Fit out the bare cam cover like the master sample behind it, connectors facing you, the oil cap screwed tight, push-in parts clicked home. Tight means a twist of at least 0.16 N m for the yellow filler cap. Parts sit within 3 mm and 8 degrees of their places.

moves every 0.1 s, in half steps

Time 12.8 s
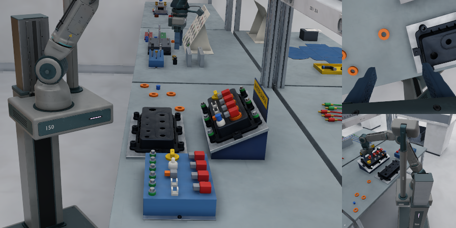C521 R512625761499600499486499401068e434557721

R523594549502490498500
R518602536502490498500
R513608526500490500500
R510610519500490500500
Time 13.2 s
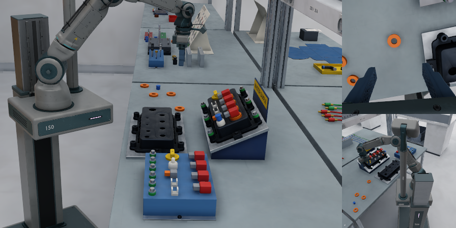C521 R516647769499600499493499400068e444564725

R506612515500490500500
R503610508500490498500
R502606504500492498500
R500598502502492500500
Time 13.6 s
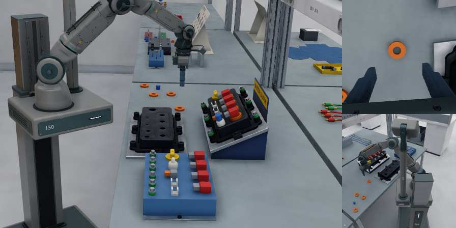C521 R517671772500600499500499400068e452572727

R500574502502494500500
R500546500500496500500
R500520500
hold
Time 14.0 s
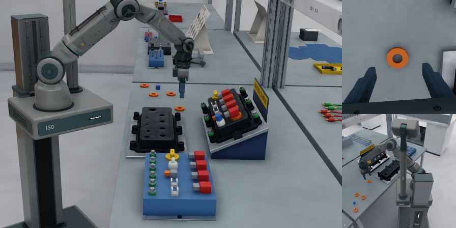C521 R517682772499600500503500400068e457577728

hold
hold
hold
hold
R498514502
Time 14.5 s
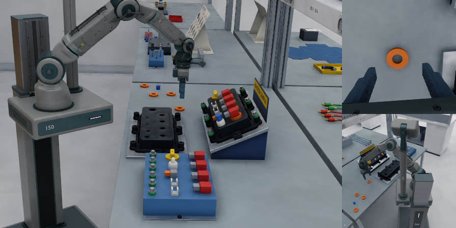C521 R517682772499600500503500400068e457577728

R496528504
R494542503500498500500
R494548503
R494552503
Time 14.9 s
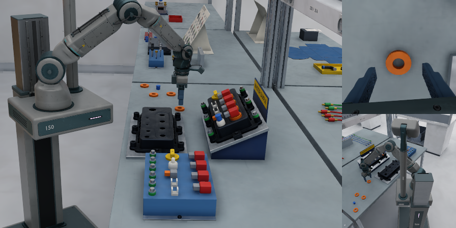C521 R516691773499600500504500400068e459580730

R496548502500500498500
R498540500
R500528500
R500516500
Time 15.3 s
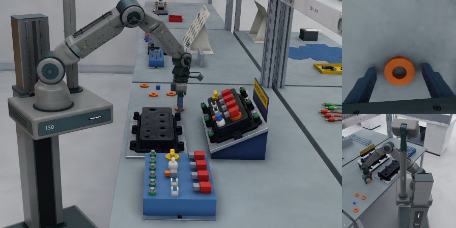C521 R516699773500600500504500400068e462584731

hold
hold
R500498500500500500472
hold
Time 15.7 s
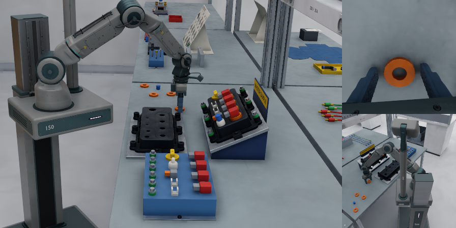C521 R516699773500600500504500400048e462585731

hold
hold
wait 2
R498480498
R498458496
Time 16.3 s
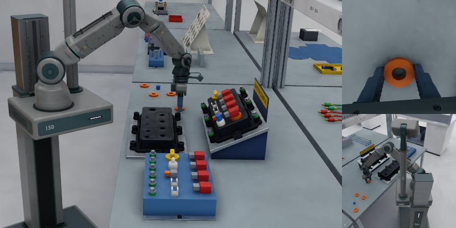C521 R516698773500600500504500400044e461584731

R498432486
R495416469
R490422443
R485442416
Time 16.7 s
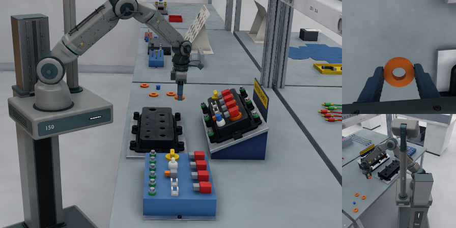C521 R515683766500600500504500400044e454574725

R483470399
R484488392
R482498389
R482500389
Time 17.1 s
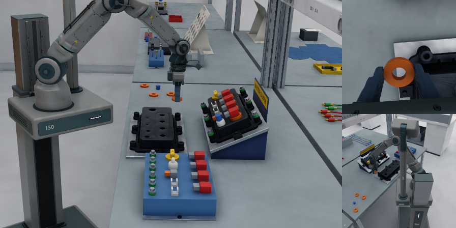C521 R511679744500600500504500400044e448567713

R482500389
R482500389
R482500389
R483498387
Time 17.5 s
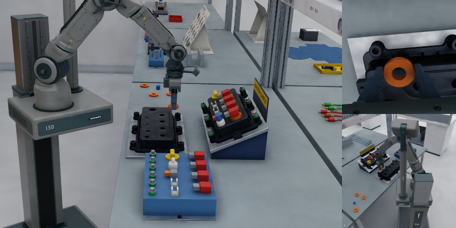C521 R508679720500600500504500400044e442564702

R481500387
R482500389
R482500389
R482498389
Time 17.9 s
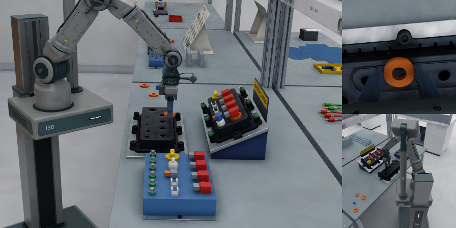C521 R504679696500600500504500400044e437563692

R482500389
R482500391
R484502395
R485504404
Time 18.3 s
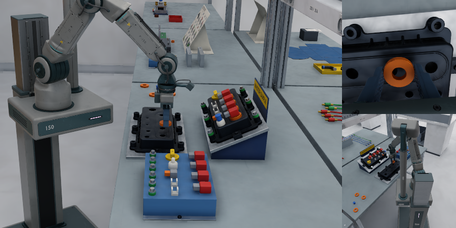C521 R501679673500600500504500400044e433564682

R488508428
R493508455
R498506480500500500500
hold
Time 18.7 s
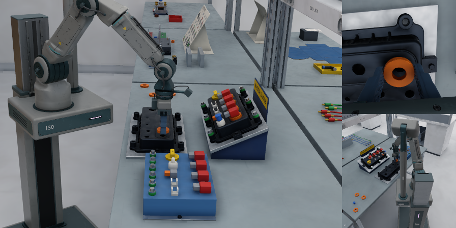C521 R499680662500600500504500400044e432566677

R500500500
hold
hold
hold
R498510500
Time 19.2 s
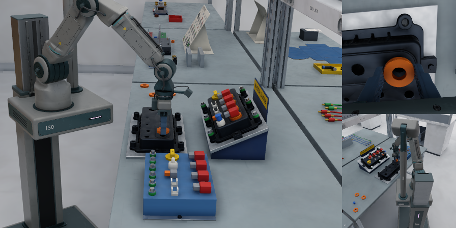C521 R499680662500600500504500400044e432566677

R498518500
R500518500
R500512500
R500506500
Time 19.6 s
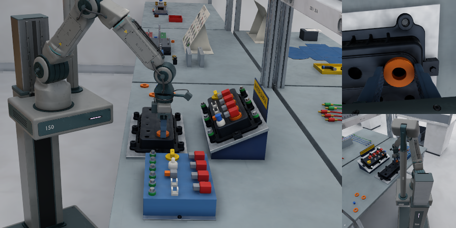C521 R499684662500600500504500400044e434567676

hold
hold
hold
R498500500500500500513
hold
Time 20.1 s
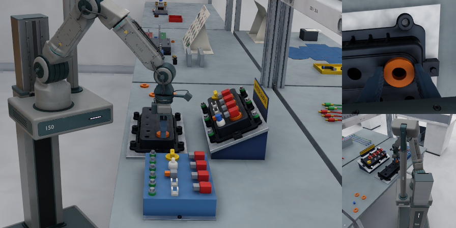C521 R499684662500600500504500400056e434567676

R500500500
hold
R500492502
R500474502
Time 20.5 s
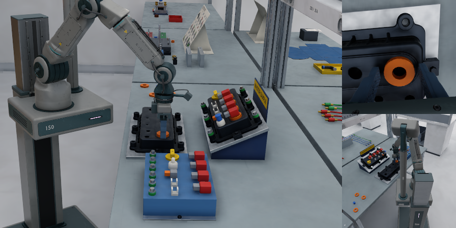C521 R499683662500600500504500400057e434567676

R498462520500500500511
R495462548
R491474579
R491484600
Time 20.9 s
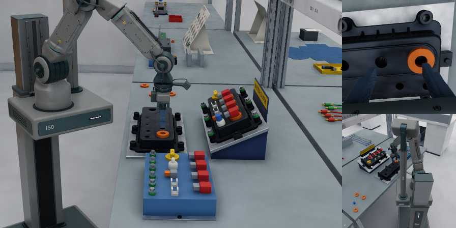C521 R498676674500600500504500400068e430562683

R490494610
R491498614
R489500613
R489500612
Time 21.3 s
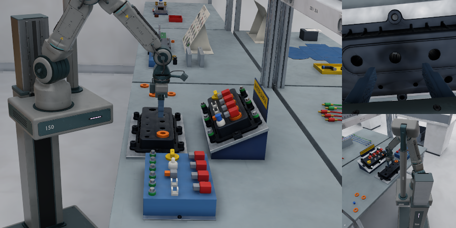C521 R495676698500600500504500400068e430558694

R489500612
R489500612
R489500613
R489498613
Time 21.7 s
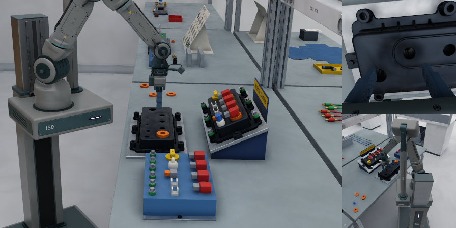C521 R493676722500600500504500400068e431556704

R489498612
R489500612
R491500612
R491500612
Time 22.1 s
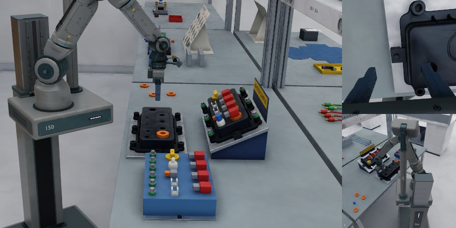C521 R491675746500600500504500400068e434557714

R489500612
R489500613
R489500613e521516547
R489500612e521520547
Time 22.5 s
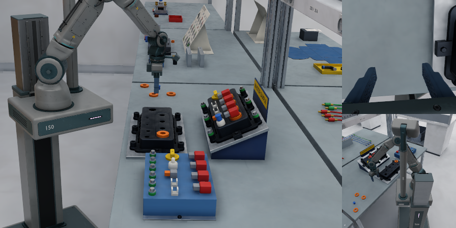C521 R488676770500600500504500400068e438559724

R491500612
R489500613
R489500613
R489502612
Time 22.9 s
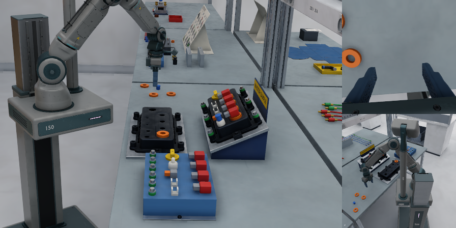C521 R486676795500600500504500400068e441565737

R490512610
R490526608
R492546592
R494566570
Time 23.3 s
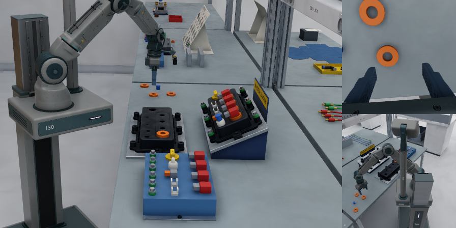C521 R484683816500600500504500400068e446574751

R497568542
R498552520
R500530504
R500512500
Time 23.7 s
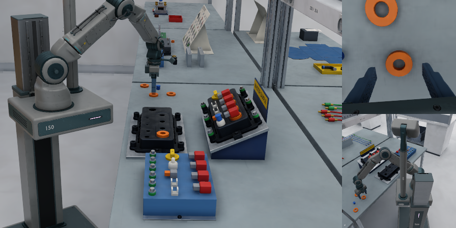C521 R484693820500600500504500400068e449581758

hold
hold
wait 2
R500514500
R500528500
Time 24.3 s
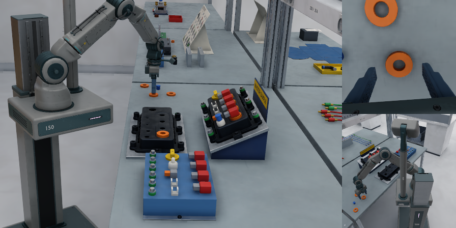C521 R484694820500600500504500400068e449582758

R500534500
R500528498
R500516498
hold
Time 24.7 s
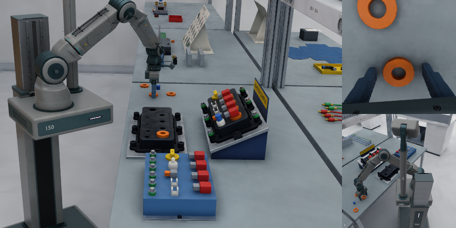C521 R484700820500600500504500400068e451585760

hold
R498498500500500500472
hold
hold
R500500500
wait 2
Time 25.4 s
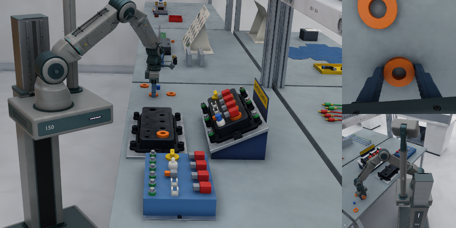C521 R484700820500600500504500400045e451585760

hold
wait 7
R498482500
R498462498
R501434488
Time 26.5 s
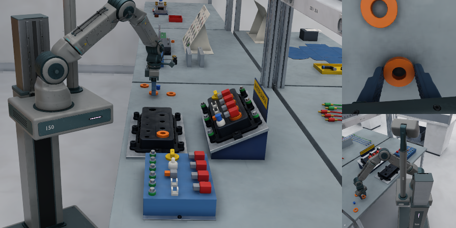C521 R484696820500600500504500400045e450583759

R503418472
R504420448
R505438424
R509464406
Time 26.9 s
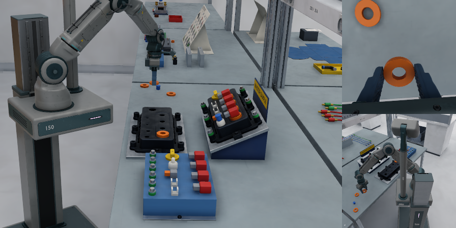C521 R484680809500600500504500400045e445572748

R510486398
R510498392e491470435
R510500392e491474437
R510498390e489476440
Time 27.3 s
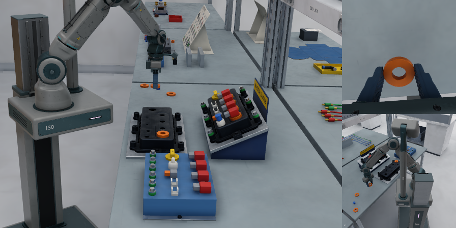C521 R487679787500600500504500400045e442565734

R510498392e484478444
R510500392e484480446
R510500392e484484446
R510500392e484486448
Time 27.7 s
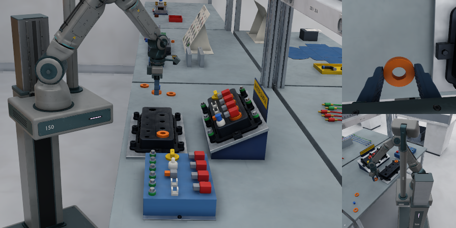C521 R489678764500600500504500400045e439560722

R508500392e486488450
R508500392e486490450
R510500392
R510500392
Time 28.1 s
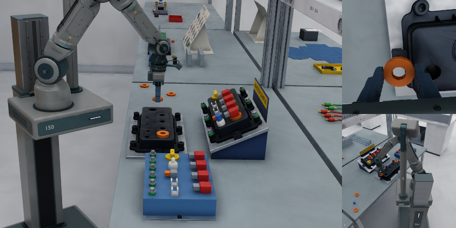C521 R491679741500600500504500400045e436558712

R510498392
R510498394
R510500392
R510500392
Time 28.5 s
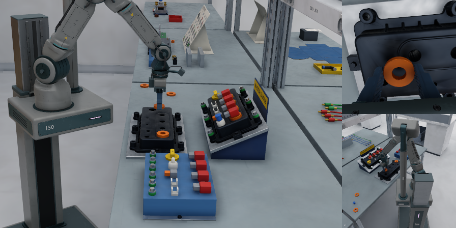C521 R494678718500600500504500400045e433558702

R510500392
R510500392
R510502394
R510504398
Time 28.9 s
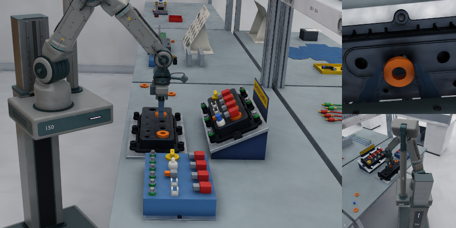C521 R496679695500600500504500400045e432560692

R508504408
R506506432
R505508458
R502506482
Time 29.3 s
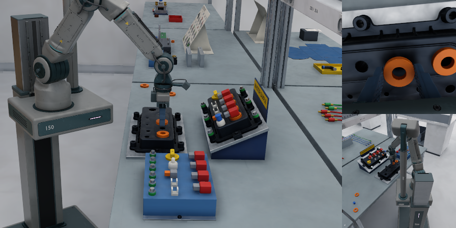C521 R497680680500600500504500400045e432562685

hold
R500500500
hold
hold
R502510500
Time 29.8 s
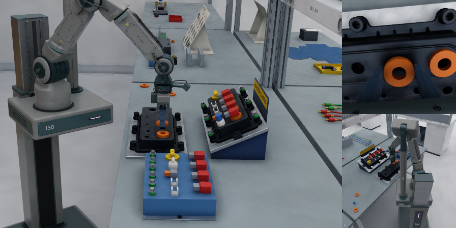C521 R498680679500600500504500400045e432562685

R502518498
R502520498
R500514500
hold
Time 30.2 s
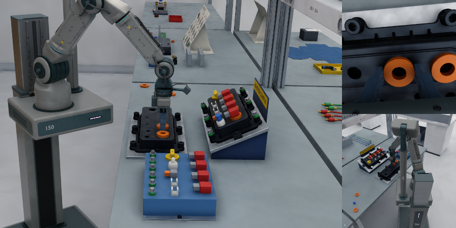C521 R498684679500600500504500400045e434564684

R500502500
hold
hold
R500500500500502500512
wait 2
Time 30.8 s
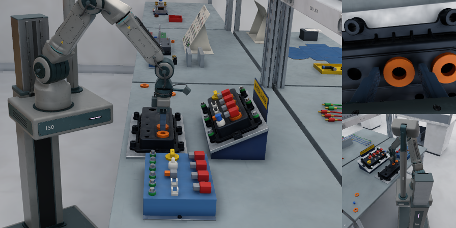C521 R498684679500600500503500400057e435564684

hold
R500492500
R500476502
R500464520500500500511
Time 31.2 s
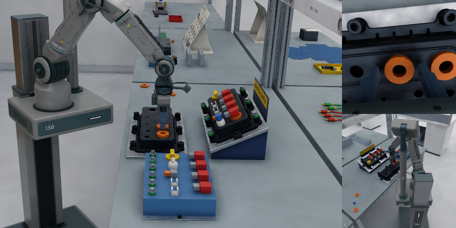C521 R498681680500600500503500400057e434563684

R503462549
R505470579
R505484599
R506494609
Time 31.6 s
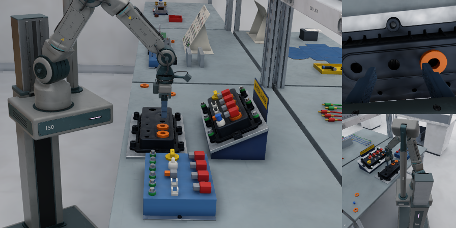C521 R499676697500600500503500400068e432560692

R505498611
R505500613
R505500613
R507500612
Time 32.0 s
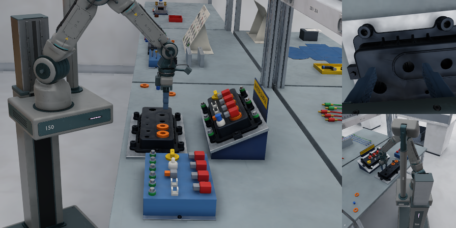C521 R500676722500600500503500400068e436559702

R507500612
R505500611
R505500611
R505500611
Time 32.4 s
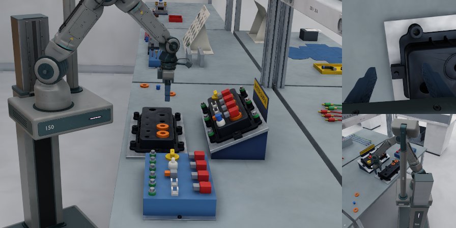C521 R501676746500600500503500400068e440561712

R505500611
R505500611
R505498611
R507500614e526526551
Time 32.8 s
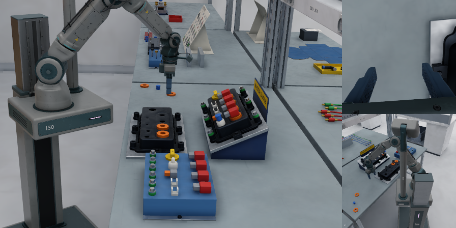C521 R503676770500600500503500400068e445565724

R507500614e526530553
R505500611e524532557
R505500611500498498500
R505500613
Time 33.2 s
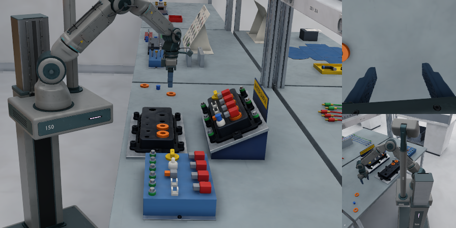C521 R504676794500600500504500400068e450572736

R505502613
R506512609
R506526605
R505544593
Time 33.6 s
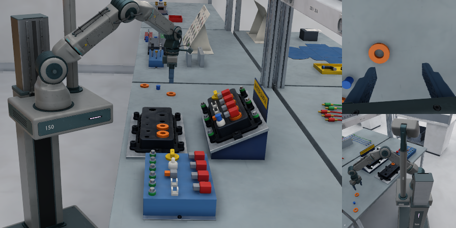C521 R505679817500600500504500400068e454583752

R504564571
R501566542
R502552518
R501530506
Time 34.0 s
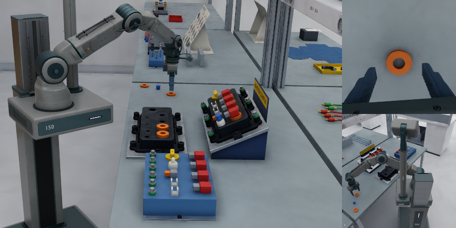C521 R505692825500600500503500400068e457595761

R500512502
R498502500
hold
hold
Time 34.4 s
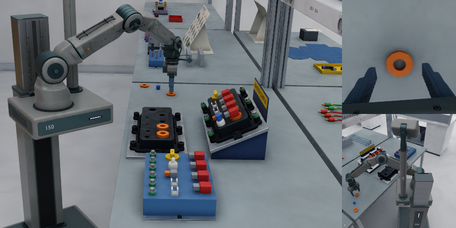C521 R505693825500600500503500400068e457596761

R500516498
R500530498
R500536498
R498528498
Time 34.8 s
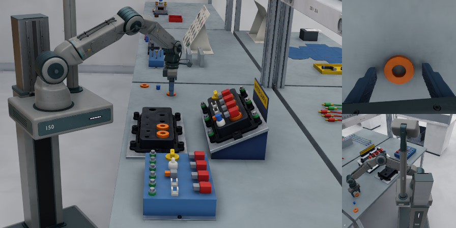C521 R505698825500600500503500400068e458598762

R498516498
hold
R500500500
R500498500500500500472
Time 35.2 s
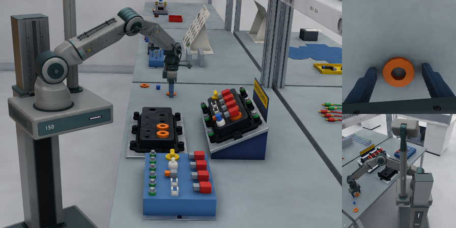C521 R505700825500600500503500400068e459599762

hold
hold
hold
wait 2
R500484500
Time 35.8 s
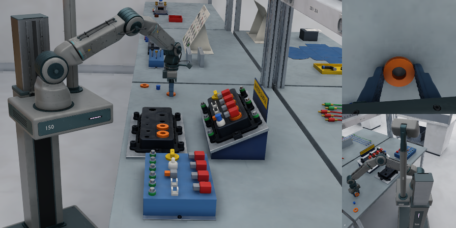C521 R505700825500600500504500400044e459599762

R498462496
R497434488
R497418473
R498422449
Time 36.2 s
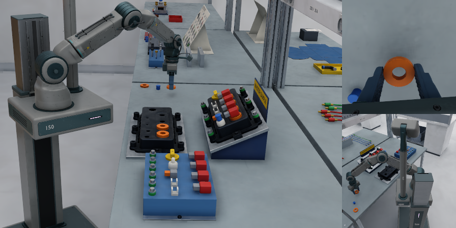C521 R505688822501600500504500400044e456591759

R496438425
R495462407
R492482396e490450426
R492496392e490456426
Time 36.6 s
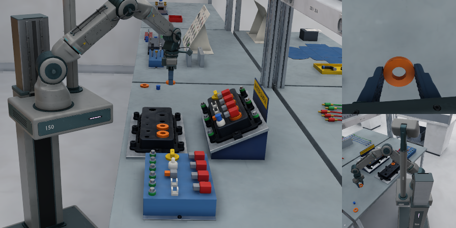C521 R504679804501600500504500400044e453578745

R492500392
R492500394
R492500394
R494500393
